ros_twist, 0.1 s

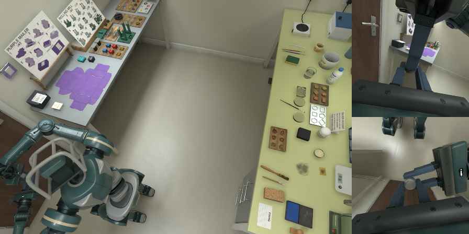R 402 85 1001, 1 0 -100, -33 94 0, 27. L 401 85 975, 43 -90 -6, -90 -43 0, 24. Base. Camera -614 40 2184, 21 -43 -88, -95 -29 -8

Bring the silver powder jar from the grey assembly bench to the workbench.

right_twist: {linear: {x: 0.000, y: 0.000, z: 0.000}, angular: {x: 0.00, y: 0.00, z: 0.00}}
right_gripper: {position: 0.018}
left_twist: {linear: {x: 0.000, y: 0.000, z: 0.000}, angular: {x: 0.00, y: 0.00, z: 0.00}}
left_gripper: {position: 0.000}
cmd_vel: {linear: {x: 0.001, y: -0.011}, angular: {z: -0.03}}
